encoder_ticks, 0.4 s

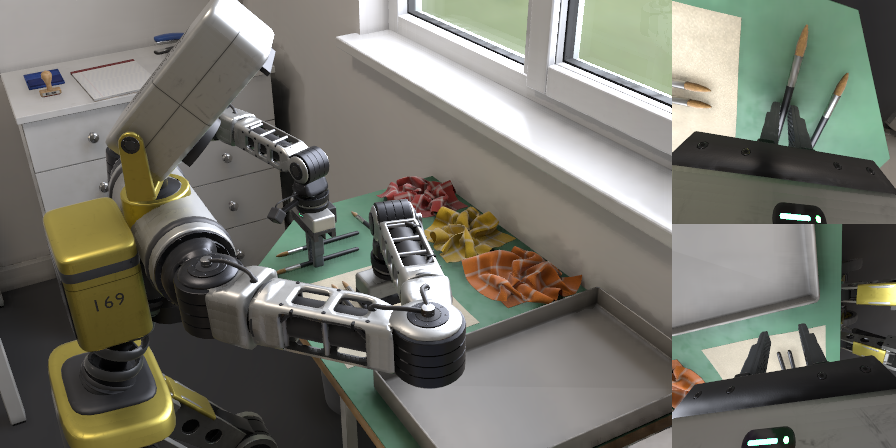R joints 92 54 -91 127 91 -90 -16, 345 -182 71, 0 0 -100, -100 1 0, 40. L joints 83 50 -93 122 82 -85 72, 362 170 12, 0 0 -100, 0 100 0, 13. Torso joints 300. Base. Camera -151 -1078 875, 35 79 -50, 90 -44 -5
3090,2661,1017,3491,3087,1023,1861,40,2990,2617,991,3433,2976,1078,2868,13,300,0,0,2048

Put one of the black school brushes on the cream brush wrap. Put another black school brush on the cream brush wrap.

3090,2661,1017,3491,3087,1023,1861,40,2990,2617,991,3433,2976,1078,2868,7,300,0,0,2048
